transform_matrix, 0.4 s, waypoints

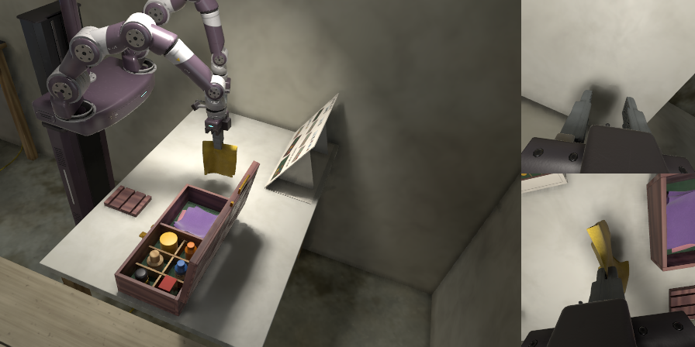R 522 -33 202, 10 0 -100, 1 -100 0, 2. L 365 300 142, 0 0 -100, -94 -34 0, 44. Base. Camera 972 -1059 1060, -20 73 -66, 93 35 11
right matrix: 0.995 0.008 0.097 0.522 0.008 -1.000 0.001 -0.033 0.097 -0.001 -0.995 0.202; gripper: 0.002
left matrix: 0.342 -0.940 0.003 0.365 -0.940 -0.342 -0.001 0.300 0.002 -0.003 -1.000 0.142; gripper: 0.044
base: 0.000 0.000 0.000

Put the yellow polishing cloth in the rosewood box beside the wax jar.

right matrix: 0.992 0.008 0.126 0.555 0.008 -1.000 0.000 -0.102 0.126 0.001 -0.992 0.196; gripper: 0.000
left matrix: 0.342 -0.940 0.003 0.365 -0.940 -0.342 -0.001 0.299 0.002 -0.003 -1.000 0.142
